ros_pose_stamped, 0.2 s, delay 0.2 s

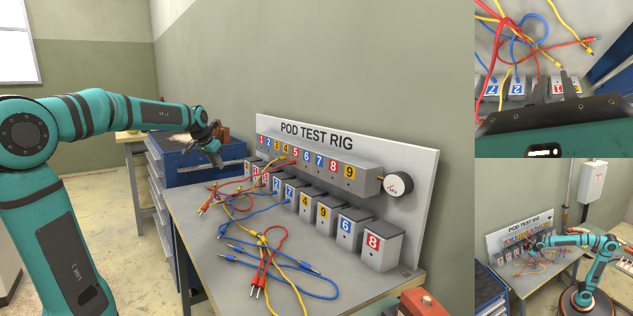R 595 159 160, 47 2 -88, -3 100 0, 27. Camera -60 -607 479, 68 68 -28, 70 -71 -2
pose: {position: {x: 0.5953, y: 0.1592, z: 0.1595}, orientation: {x: -0.016, y: 0.970, z: 0.005, w: 0.243}}
gripper: {position: 0.0272}

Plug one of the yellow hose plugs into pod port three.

pose: {position: {x: 0.6362, y: 0.1616, z: 0.1411}, orientation: {x: -0.045, y: 0.966, z: 0.013, w: 0.253}}
gripper: {position: 0.0287}
